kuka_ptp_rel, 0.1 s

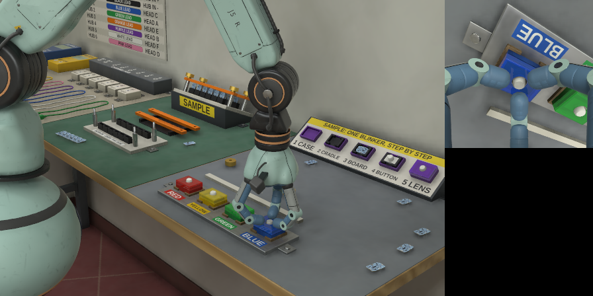R joints 45 32 115 14 27 -147, 290 -316 826, 0 0 -100, -1 100 0, 19, tips 0 -18 131, 15 9 131, -15 9 131. Torso joints 253. Base. Camera -369 -965 1327, 60 71 -36, 76 -65 0

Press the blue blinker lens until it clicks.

PTP_REL {A1 0.06, A2 0.01, A3 0.03, A4 0.05, A5 -0.04, A6 -0.11}
GRIP(15.8)
